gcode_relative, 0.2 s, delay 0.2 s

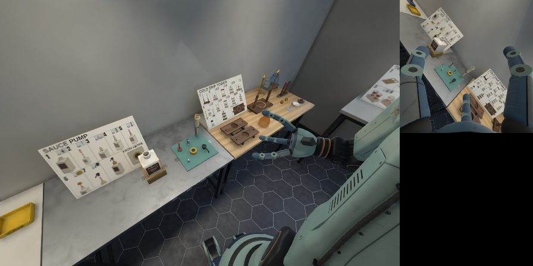R 295 -118 417, 69 70 -19, 72 -67 18, 142, tips 0 -82 147, 71 41 147, -71 41 147. Base. Camera 43 190 794, 64 -21 -74, -31 -95 0

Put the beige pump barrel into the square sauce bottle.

M100 (base) 22.7 -17.4 2.1
